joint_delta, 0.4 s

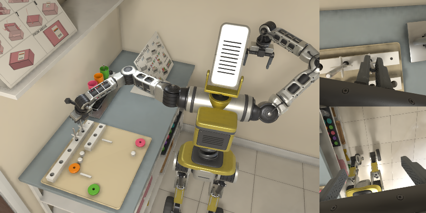R joints 144 40 -112 101 -48 98 -124, 366 -171 415, 0 0 -100, 0 -100 0, 110. L joints 79 58 104 88 -62 -82 -83, -8 729 126, 16 34 -93, 91 -40 0, 12. Torso joints 425. Base. Camera -911 76 1250, 70 15 -70, 23 -97 2

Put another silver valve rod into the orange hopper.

L501500493502499494502488 B500500500
